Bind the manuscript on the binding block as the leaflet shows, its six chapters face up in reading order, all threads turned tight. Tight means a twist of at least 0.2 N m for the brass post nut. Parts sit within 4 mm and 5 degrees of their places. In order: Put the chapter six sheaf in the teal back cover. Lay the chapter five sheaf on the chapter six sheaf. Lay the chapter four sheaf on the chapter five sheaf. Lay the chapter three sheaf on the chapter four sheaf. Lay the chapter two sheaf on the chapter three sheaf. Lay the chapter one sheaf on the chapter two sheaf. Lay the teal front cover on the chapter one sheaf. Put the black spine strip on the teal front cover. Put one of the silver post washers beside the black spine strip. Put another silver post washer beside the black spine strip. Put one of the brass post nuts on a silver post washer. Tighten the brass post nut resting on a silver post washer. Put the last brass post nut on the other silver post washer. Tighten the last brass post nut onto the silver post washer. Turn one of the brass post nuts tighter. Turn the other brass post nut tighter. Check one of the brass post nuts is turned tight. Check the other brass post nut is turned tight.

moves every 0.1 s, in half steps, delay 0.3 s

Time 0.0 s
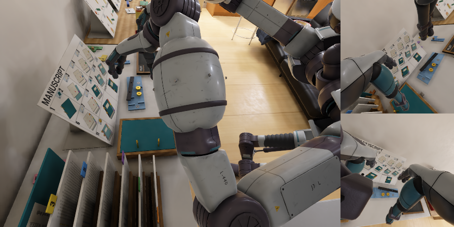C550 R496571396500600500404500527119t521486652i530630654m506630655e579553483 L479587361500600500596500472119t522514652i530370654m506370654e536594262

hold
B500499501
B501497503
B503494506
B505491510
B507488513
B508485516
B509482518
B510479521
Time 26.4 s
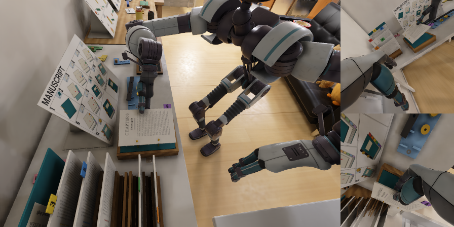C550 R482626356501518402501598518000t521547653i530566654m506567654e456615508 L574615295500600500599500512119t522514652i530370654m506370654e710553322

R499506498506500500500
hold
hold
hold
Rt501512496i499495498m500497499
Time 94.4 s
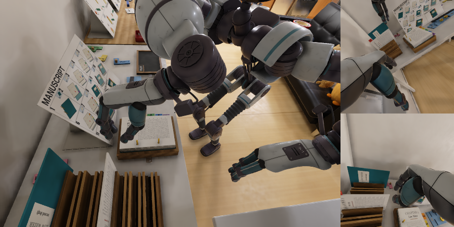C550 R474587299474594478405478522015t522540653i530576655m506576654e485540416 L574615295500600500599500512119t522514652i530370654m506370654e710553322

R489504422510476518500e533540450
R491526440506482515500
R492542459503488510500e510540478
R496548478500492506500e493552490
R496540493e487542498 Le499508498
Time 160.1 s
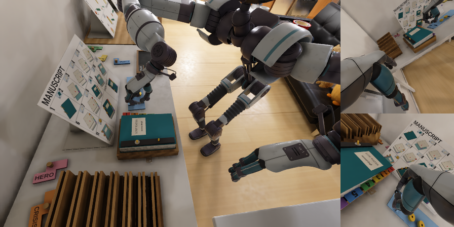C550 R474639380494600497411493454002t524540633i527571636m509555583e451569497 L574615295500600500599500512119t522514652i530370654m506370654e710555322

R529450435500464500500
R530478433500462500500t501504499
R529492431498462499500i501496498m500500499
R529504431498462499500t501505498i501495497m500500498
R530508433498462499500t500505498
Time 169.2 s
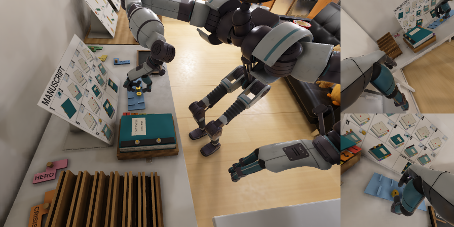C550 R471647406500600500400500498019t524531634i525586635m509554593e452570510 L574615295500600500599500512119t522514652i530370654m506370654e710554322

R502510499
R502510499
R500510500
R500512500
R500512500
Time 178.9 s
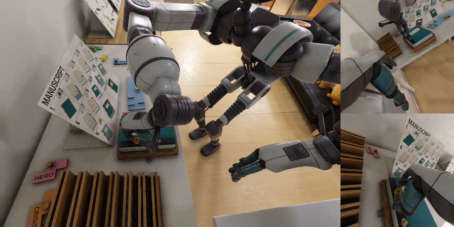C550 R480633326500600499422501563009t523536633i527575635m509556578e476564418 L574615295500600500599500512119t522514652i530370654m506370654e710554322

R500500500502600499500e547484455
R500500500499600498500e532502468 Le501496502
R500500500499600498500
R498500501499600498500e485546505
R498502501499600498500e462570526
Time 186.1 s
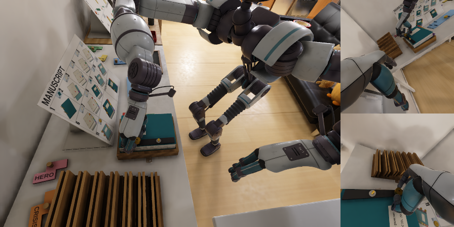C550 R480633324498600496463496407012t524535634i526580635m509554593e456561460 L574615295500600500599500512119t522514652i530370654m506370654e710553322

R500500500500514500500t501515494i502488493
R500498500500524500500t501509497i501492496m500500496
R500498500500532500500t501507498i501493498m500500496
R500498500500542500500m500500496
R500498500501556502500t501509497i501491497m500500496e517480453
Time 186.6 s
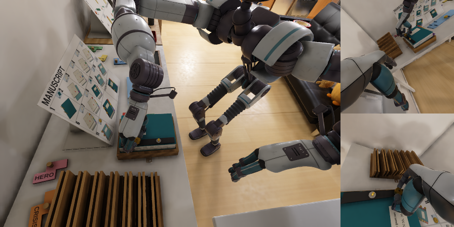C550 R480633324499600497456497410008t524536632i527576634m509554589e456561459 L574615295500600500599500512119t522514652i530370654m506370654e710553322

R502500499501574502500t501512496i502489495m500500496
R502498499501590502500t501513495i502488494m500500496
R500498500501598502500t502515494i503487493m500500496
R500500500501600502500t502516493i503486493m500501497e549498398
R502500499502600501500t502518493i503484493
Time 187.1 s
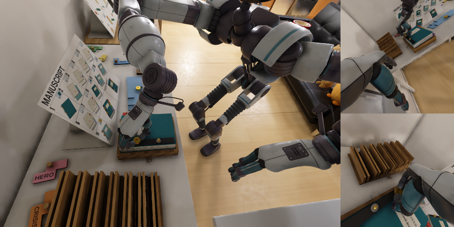C550 R480633325498600498421497439008t524536633i527576635m509554583e460558449 L574615295500600500599500512119t522514652i530370654m506370654e710553322

R502498499502600501500i502485493m500502499e557510404
R502498499504600501500t503517493m500501499e553532411
R502500501504600501500e553528419
R501502502504600501500t503515494i503487494e561494425
R500500500502600501500t502514495i502489495e569460429
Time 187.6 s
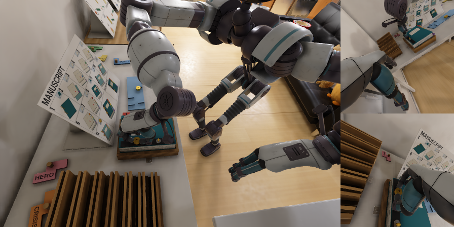C550 R480633325498600499404498526008t523537633i527575635m509555579e472559425 L574615295500600500599500512119t522514652i530370654m506370654e710553322

R501500502502600501500e568464440 Le500498500
R500500500502600499500t502513495e556480450 Le498498501
R500500500500600500500e541498463 Le498500501
R499500502500600500500e519512480 Le500502500
R499500502499600498500i502490495
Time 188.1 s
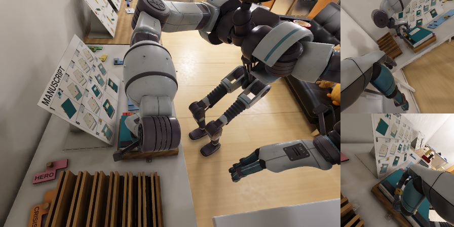C550 R481633325498600503472496596009t524536633i527575635m509556578e490557404 L575615295500600500599500512119t522514652i530370654m506370654e710553322

R499502502499600498500e459562525
R499502502498600499500e431580550
R497504503497600497500e422572567
R497504503497602497500
R497502503497602497500
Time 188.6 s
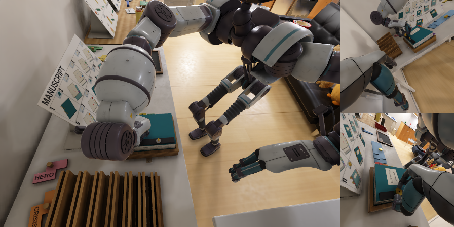C550 R481633324500600504553497585009t524536633i527575635m509556578e490563403 L574615295500600500599500512119t522514652i530370654m506370654e710553322

R497502503497600497500t503514494i502489495
R497502503495600497500t503515494i502488495
R497502503495602497500
R497502503493600498500
R497502503493586498500
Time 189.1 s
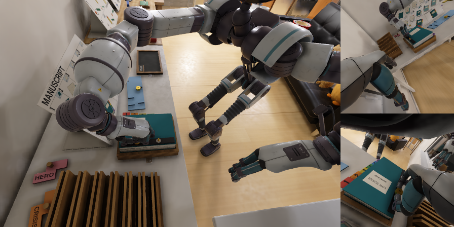C550 R481633324502600502600498500008t523537633i527575635m509556578e467571430 L574615295500600500599500512119t522514652i530370654m506370654e710553322

R497500503493572498500
R499500502496556499500t504513495i502489495
R499502502496542499500e494456537
R499502502496524499500
hold
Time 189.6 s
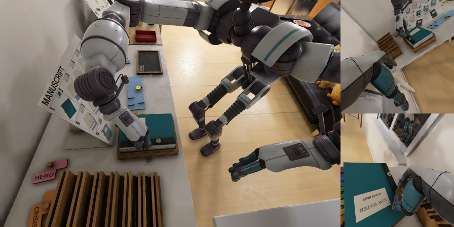C550 R481633324502600499574498433008t523537633i527575635m509556578e459563449 L574615295500600500599500512119t522514652i530370654m506370654e710554322

Rt502512495i502489495
hold
Rt502509497i502492497
R501502502500498500500t501503499i501497499
R501502502500494500500t500499500i499500500
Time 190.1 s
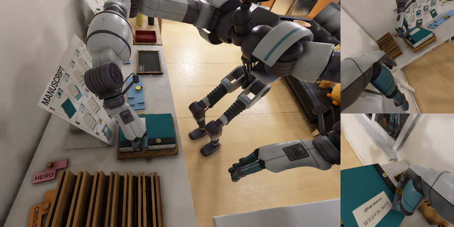C550 R480633324502600498559497419008t524537633i527576635m509556578e458557454 L574615295500600500599500512119t522514652i530370654m506370654e710553322

R501502502500488500500i499500500
R501502502500478500500t500499500i500500499
R501502502500460500500t500499500i500500499
R500502500500440500500t500497500i500502499
R500502500502418499500t500495500i499507499m500499504
R502502499504400499500t500497500i499507499m500498508
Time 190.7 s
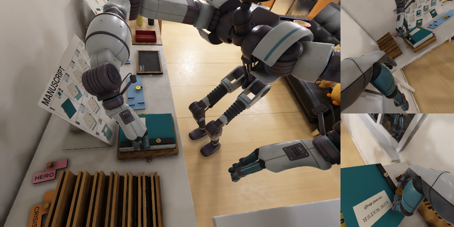C550 R481633324502600498569497428011t524536633i526578636m509556578e458563451 L574615295500600500599500512119t522514652i530370654m506370654e710553322

R504502499504392501500i499505500m500498509
R506500498504390501500i500501500m500499509
R504498501504390501500m500501506
R502498501505392503500i500499500m500501504
R502498501503406503500e571478416
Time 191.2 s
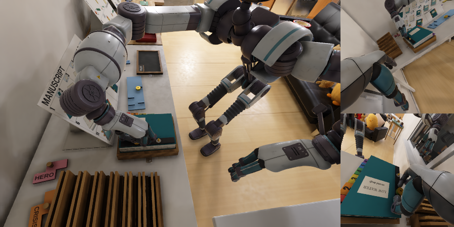C550 R481633324504600499600496494018t524531633i525585635m509554586e466573431 L574615295500600500599500512119t522514652i530370654m506370654e710553322

R504498499503420503500m500500501e567442436
R500496500504426505500m500500501e566424447
R498494501502418506500e558424458
R499496502501404504500
R499500502503396503500e509464502 Le501500502
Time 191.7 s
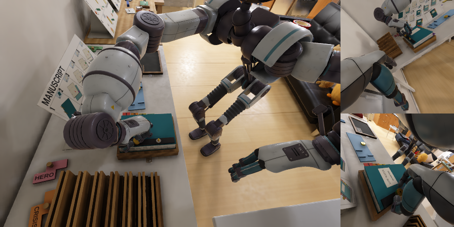C550 R481633325504600502560496580018t524532633i525585635m509554592e488565404 L574615295500600500599500512119t522514652i530370654m506370654e710553322

R496498501503392503500t500501500e480488523
R496500501501390502500e454506541
R496500499499390502500e439518556 Le500500500
R498498499499390502500e435524563
R498498499499390502500e432522574
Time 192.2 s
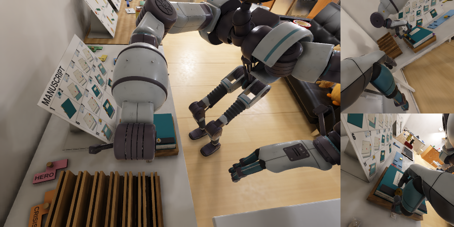C550 R481633326501600504483496598018t524532633i525585635m509554593e490557404 L574615295500600500599500512119t522514652i530370654m506370654e710553322

R498498499498390501500e437502581
R498498499498390501500 Le499502498
R499498498496390501500
R499502498498390499500
R498496499498390499500
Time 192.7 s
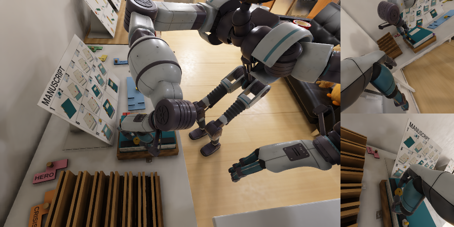C550 R480633325497600503407496537017t524532633i525585635m509554593e474561421 L574615295500600500599500512119t522514652i530370654m506370654e710553322

R498500501497390497500
R500500500497404497500
R500498500497422497500
R499498498495452497500
R499498498495482497500
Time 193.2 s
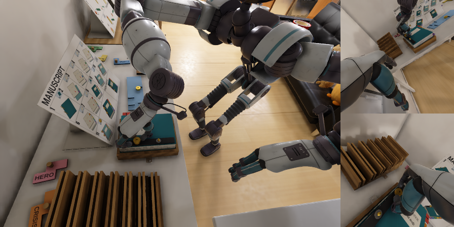C550 R480633325496600500420497440017t524532633i525585635m509554593e461558447 L574615295500600500599500512119t522514652i530370654m506370654e710554322

hold
hold
hold
hold
R500500500500496500500t500502500i500498500
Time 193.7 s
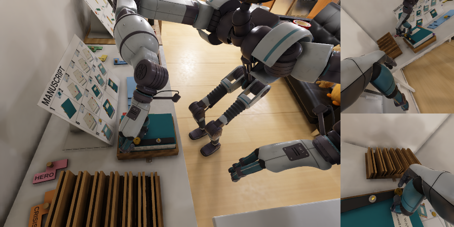C550 R480632324497600497448496415017t524532633i525585635m509554593e457561457 L574615295500600500599500512119t522514652i530370654m506370654e710554322

R500500500500492500500t500504500i500494500
Rt500504500i501491500
Rt500499500i500496500
R500500500502502499500t500498500i500496501
R500502500502504499500t501505498i501495498m500500498
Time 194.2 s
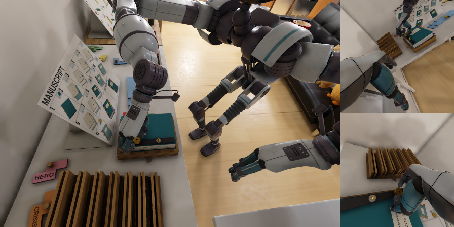C550 R480632324498600497451496413013t524534633i526581635m509554593e456561458 L574615295500600500599500512119t522514652i530370654m506370654e710554322

R500500500500508500500t501513495i502488494m500499496
R501500502498514501500t501514494i502488493
R501500502500522500500t501512495m500500496
R500498500500532500500t502513495i503488494m500500496
R500498500500542500500t502512496i502488495m500500496e516484462
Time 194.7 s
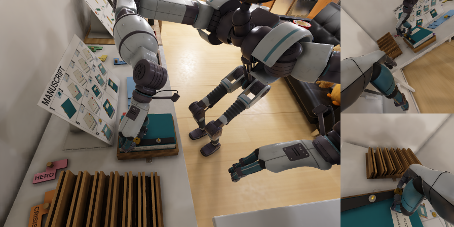C550 R480633324498600498448497415009t524536633i526576635m509554591e456561457 L574615295500600500599500512119t522514652i530370654m506370654e710554322

R502498499500552500500t502508497i501492496m500500496
R502498499500572500500t502506498i501493497m500500496
R502498499501588502500t502508497i502491496m500500496
R502498499501594502500t502511496i502490495m500500496
R502498499502596501500t502512494i501488494m500501497
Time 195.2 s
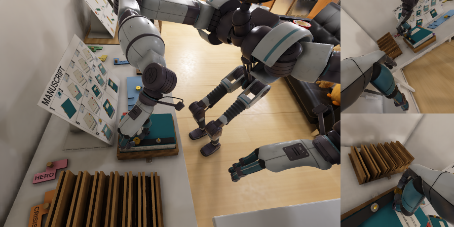C550 R480633325498600498423497437008t523537632i527576634m509554585e459559450 L574615295500600500599500512119t522514652i530370654m506370654e710554322

R502500499502598501500t503514494i502487493e556498406
R502500499502598501500m500502499
R502498499504596501500t503517493i503484493
R501498502504596501500e555510425
R501498502502596501500e562476429
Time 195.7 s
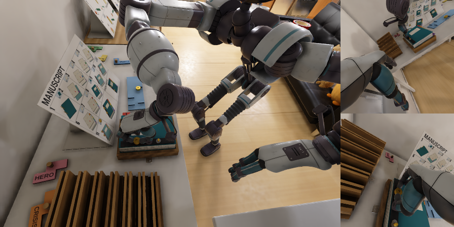C550 R480633325498600499402498518008t523537632i527575634m509555579e470560427 L574615295500600500599500512119t522514652i530370654m506370654e710554322

R501498502502596501500e567464436 Le500500500
R501498502502598499500t503516494i502486494e561472444 Le500504500
R500498500500598500500e551486455
R498498501500596500500t503515494i502488494e536498468 Le500508500
R499500502499596498500t503514495i502488495e512516484
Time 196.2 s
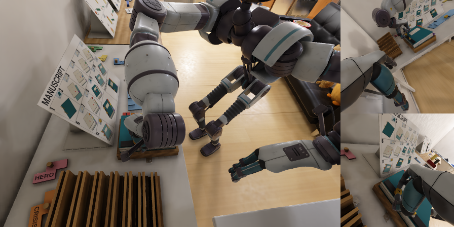C550 R481633325498600503452497588008t523537632i527574634m509556579e485558409 L574615295500600500599500512119t522514652i530370654m506370654e710553322

R499500502499596498500t504513495i502489495e486536502
R499502502499596498500i502490495e456562528
R499504502498598499500t504512495i502491495e430578552
R497504503498598499500i502492496e424562566
R495502506497598497500
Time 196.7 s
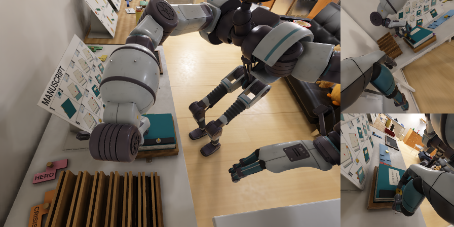C550 R481633325501600504547496588009t523536633i527574635m509556579e490564403 L574615295500600500599500512119t522514652i530370654m506370654e710554322

R497502503497598497500i501490496e419534599
R497502503497598497500t503513495
R497502503495598497500
R497502503494598500500
R497502503494594500500
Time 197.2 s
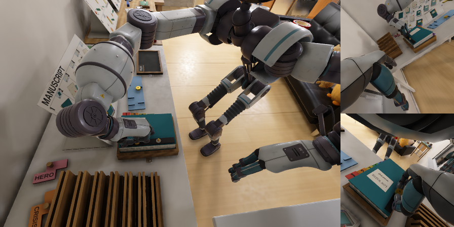C550 R481633324502600503596498526009t523536633i527574635m509556579e474573419 L574615295500600500599500512119t522514652i530370654m506370654e710554322

R497502503493584498500
R497502503495572497500
R497500503495554497500
R499502502496540499500
R499502502496522499500
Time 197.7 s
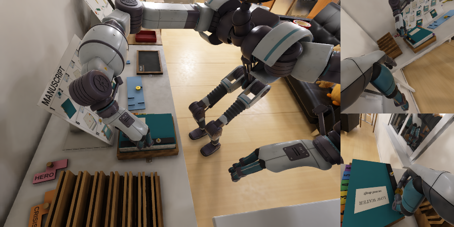C550 R481633324502600500583499444008t523537633i527575635m509556579e459569446 L574615295500600500599500512119t522514652i530370654m506370654e710554322

hold
hold
R500500500500500500500t504511496i502490496
hold
hold
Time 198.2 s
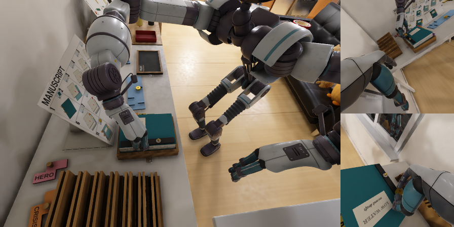C550 R481633324503600498562497421008t523537633i527575635m509556579e457564454 L574615295500600500599500512119t522514652i530370654m506370654e710554322

hold
R500500500500500500500
hold
hold
hold
hold
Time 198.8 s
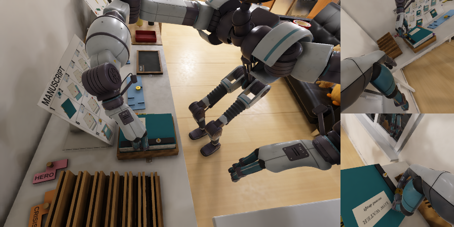C550 R480632324503600499561497421008t524537633i527575635m509556579e457563454 L574615295500600500599500512119t522514652i530370654m506370654e710554322

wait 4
R501502502498498501500t502506498i501494498
R501502504499494502500t500501500i500499500
R501502504499488502500t500499500i500501500
R501502502500480500500
R501504502500462500500t500499499i500500499
R500502500500442500500t500498500
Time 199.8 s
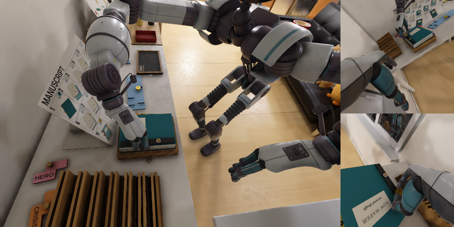C550 R481632324502600498564497423010t524536633i527577636m509556579e457564454 L574615295500600500599500512119t522514652i530370654m506370654e710554322

R500502500502420499500t500495500i500503499
R500500500502402501500i499507499m500499506
R504500499502394501500t500498500i499508499m500498509
R506500500504392501500i499504500m500498509
R504498501504392501500t500501500m500500507
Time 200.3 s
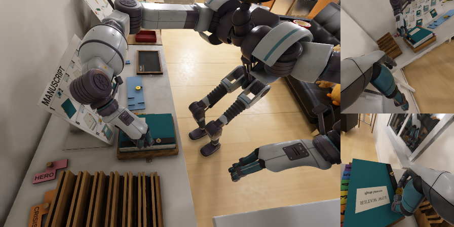C550 R481633324503600498590496457014t524534633i527579635m509556579e460573443 L574615295500600500599500512119t522514652i530370654m506370654e710554322

R502498501505396503500i500499501m500500505
R502498499506408505500m500500504e577462415
R504496499504422505500i500499500e567430432
R500494500503428503500e566418447
R499494502501416504500e561422459
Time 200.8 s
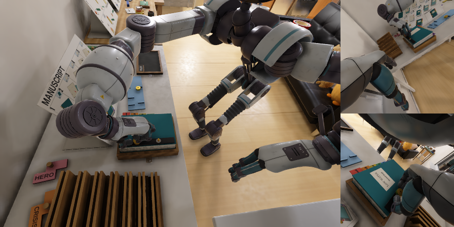C550 R481633325505600500585496552018t524532633i525585635m509554591e478576414 L574615295500600500599500512119t522514652i530370654m506370654e710554322

R497496503501402504500 Le500502500
R498498501501394504500e512460498
R499506502503392503500e482488518
R496494499501392504500t500501500e461496537
R498498501499394502500e443518553 Le502498499
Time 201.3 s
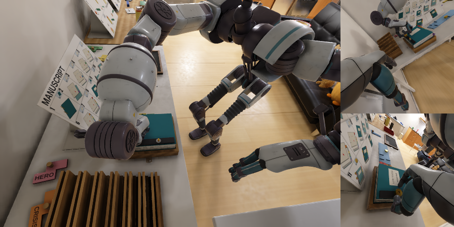C550 R481632325502600503523497597017t524532633i525584635m509554593e492558403 L574615295500600500599500512119t522514652i530370654m506370654e710553322

R500498500498394501500e435526563
R498498499498392501500e436518571 Le500498500
R497498497497392503500
R497498497496392501500e452448585
R499496498498392501500e451458590
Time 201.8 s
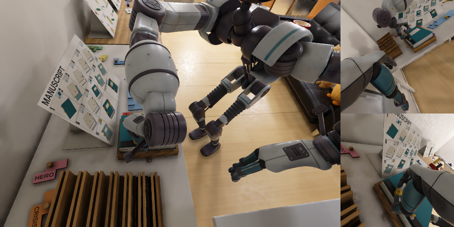C550 R480633326499600504424497565017t524532633i525584635m509554593e478561417 L574615295500600500599500512119t522514652i530370654m506370654e710554322

R500498500498394499500
R498500499497394497500
R496500499497394497500
R498498501496406499500
R500498500496426499500
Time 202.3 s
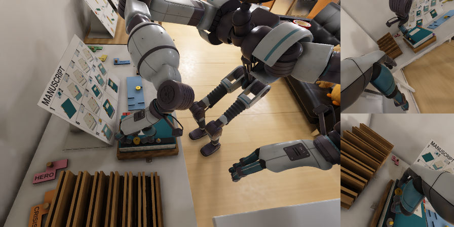C550 R480633325496600501402497481017t524532633i525584635m509554593e468554435 L574615295500600500599500512119t522514652i530370654m506370654e710554322

R502498499497458497500
R501498498497484497500
hold
hold
Rt500501500i500499500
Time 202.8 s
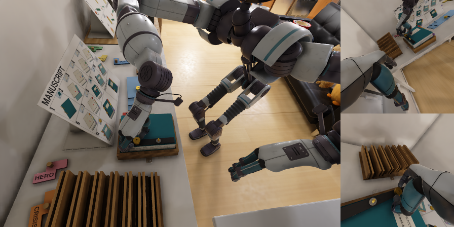C550 R480633325497600499440497420017t524532633i525584635m509554593e458556454 L574615295500600500599500512119t522514652i530370654m506370654e710554322

Rt500504500i501495500
R500500500
Rt500504500i501495500
R500500500499502498500t500498500i500495500
R500500500499504498500i499500500
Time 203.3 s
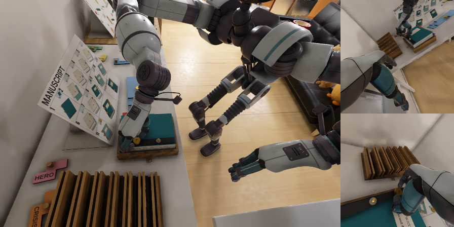C550 R480633325498600498441497419015t524533633i526583635m509554593e458557455 L574615295500600500599500512119t522514652i530370654m506370654e710554322

R500500500500510500500t501504498i501496498m500500498
R500500500500516500500t501511496i502491495m500499496
R500500500500524500500t501512496i502489495
R501500502500532500500t501506498i501494498m500500496
R501498502501544502500t501507497i501493497m500500496
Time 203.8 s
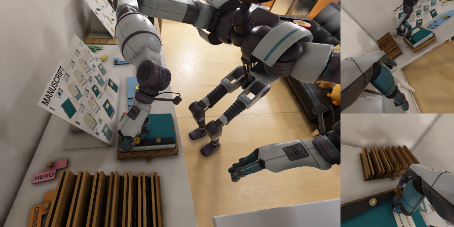C550 R480633325498600497438497421012t524534633i526578635m509554592e458557455 L574615295500600500599500512119t522514652i530370654m506370654e710554322

R500498500501556502500t501509496i501492496m500500496
R500500500500576500500t501507497i501493497m500500496
R501498502500592500500t501509496i501492496m500500496e545494407
R501498502502600501500t502511496i502490495m500500496
R502500501504602501500t502513495i502488495e556506402 Le498498501
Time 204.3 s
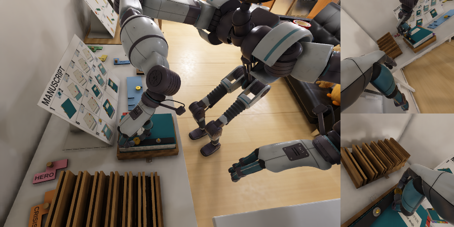C550 R480633325498600498415497448008t524537632i527576634m509553586e461556446 L574615295500600500599500512119t522514652i530370654m506370654e710554322

R502500501502602501500t502515493i502487493m500501498
R502500501502602501500i503486493m500501498
R501500502504602501500t502519492i503483492m500502498e551530426
R501500502504602499500e561492430
R501500502502600499500e565468437 Le501494502
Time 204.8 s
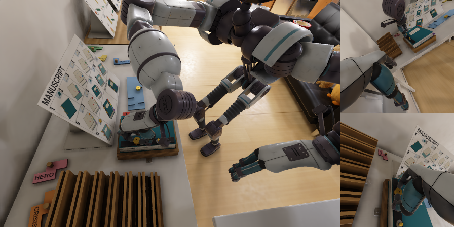C550 R480633325498600500406498535008t524537632i527576634m509554581e474558423 L574615295500600500599500512119t522514652i530370654m506370654e710554322

R501500502500600500500e559472447 Le501498502
R501500502500602500500t503517493i503485493e548492457
R499500502500602500500i503486493e531506470
R499500502499600498500t502516494
R499502502498600499500t502515494i502487494e468548518
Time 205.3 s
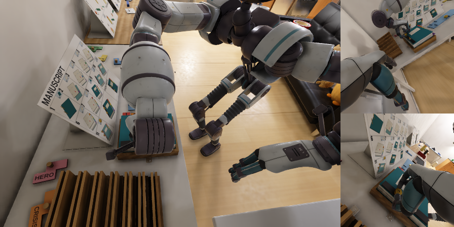C550 R481633325499600503474497596008t524537633i527575634m509556579e489557406 L574615295500600500599500512119t522514652i530370654m506370654e710553322

R497502503498602499500i501488494e441570540 Le499504498
R497504503498602499500t503514494e426566561
R497504503498602499500i502489495e420552580
R497504503497604497500t503514495
R497504503495604497500
